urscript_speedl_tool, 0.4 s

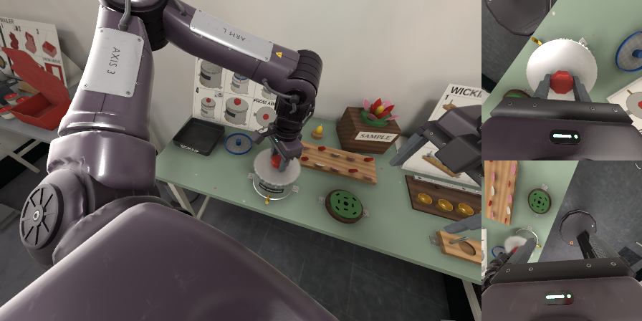R 294 264 146, 0 100 -1, 18 0 -98, 110. L 115 459 350, 0 100 -1, -35 0 94, 43. Camera 581, 0 79 61, 100 0 0

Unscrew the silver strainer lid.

speedl(in_tool([0.000, 0.000, 0.000, 0.00, 0.00, 0.00]), a=5) # right
rq_move(0) # right
speedl(in_tool([0.001, -0.001, -0.002, 0.00, -0.01, -1.97]), a=5) # left
rq_move(181) # left
